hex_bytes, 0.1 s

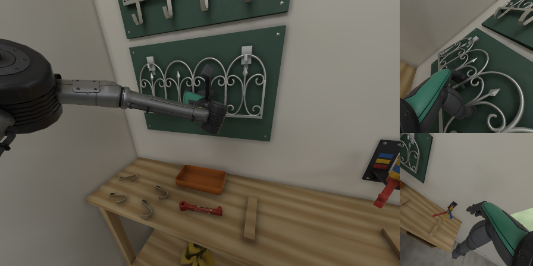R 441 -96 96, 0 100 0, 34 0 94, 96, tips 15 -12 123, 21 106 124, 4 106 125, -13 107 122, -28 104 102. L 3 92 564, 38 -5 92, 93 0 -38, 54, tips 15 -10 124, 24 -84 125, 6 -76 125, -10 -43 55, -22 -42 51. Base. Head 21 14. Camera 467, -3 41 91, 100 7 0

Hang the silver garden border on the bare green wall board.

8008008008008008000008008008008008008008008008008008008008008008007E27FD80180080080095A800800800800800800800800800800800800800800800800800800800800
